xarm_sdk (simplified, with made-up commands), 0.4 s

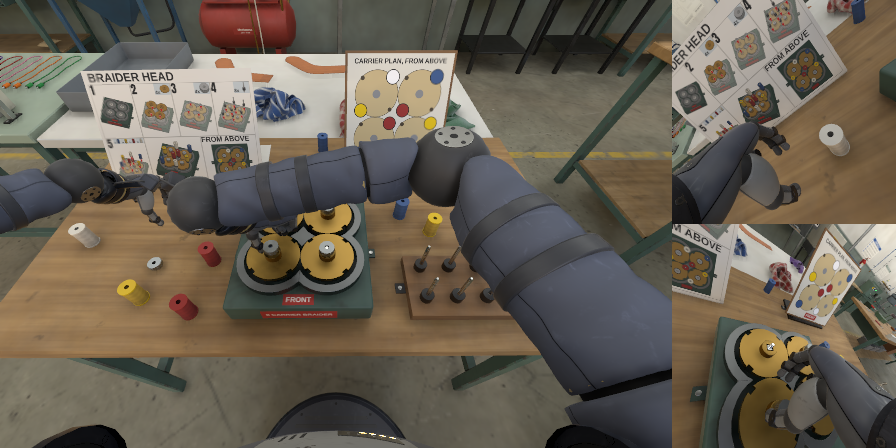R 456 128 114, 0 0 -100, 83 -56 0, 47, tips 16 11 125, 24 74 126, 6 74 125, -10 40 66, -22 39 60. L 569 420 61, 0 -1 -100, -100 -4 0, 50, tips 15 -14 124, 24 -79 126, 6 -79 125, -10 -40 66, -21 -39 59. Base. Head 0 52. Camera 125 2 570, 62 0 -78, 0 -100 0
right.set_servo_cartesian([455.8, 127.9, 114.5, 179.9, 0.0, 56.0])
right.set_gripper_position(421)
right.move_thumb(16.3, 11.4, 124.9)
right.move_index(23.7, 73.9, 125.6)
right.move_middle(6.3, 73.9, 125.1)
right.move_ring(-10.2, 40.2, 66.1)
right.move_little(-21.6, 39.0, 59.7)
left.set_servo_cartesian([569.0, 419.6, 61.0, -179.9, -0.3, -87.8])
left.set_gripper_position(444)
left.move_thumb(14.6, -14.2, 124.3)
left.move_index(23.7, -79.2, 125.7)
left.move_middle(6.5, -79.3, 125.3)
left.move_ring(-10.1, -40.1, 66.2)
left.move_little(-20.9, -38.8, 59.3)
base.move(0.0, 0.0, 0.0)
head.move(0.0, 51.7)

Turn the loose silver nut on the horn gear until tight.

right.set_servo_cartesian([464.7, 111.3, 113.0, 180.0, 0.0, 68.9])
right.set_gripper_position(289)
right.move_thumb(13.9, 26.2, 123.5)
right.move_index(23.7, 73.6, 125.1)
right.move_middle(6.3, 73.6, 125.2)
right.move_ring(-10.2, 40.1, 66.0)
right.move_little(-21.5, 38.7, 60.0)
left.set_servo_cartesian([569.5, 418.7, 61.0, -179.9, -0.2, -87.8])
left.set_gripper_position(442)
left.move_thumb(14.6, -14.0, 124.3)
left.move_index(23.3, -80.2, 125.7)
left.move_middle(6.4, -80.2, 125.2)
left.move_ring(-10.2, -40.1, 66.0)
left.move_little(-20.7, -38.8, 59.6)
base.move(0.2, 0.0, 0.0)
